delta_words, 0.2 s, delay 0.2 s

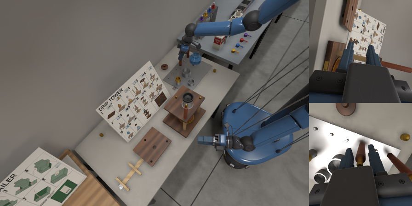R 76 891 885, -28 96 4, 16 0 99, 34. L 132 887 266, -98 13 16, -13 -99 2, 30. Base. Camera 988, -11 86 49, 99 12 0

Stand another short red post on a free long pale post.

R down 7 tipaway 0 L right 0 B500500500
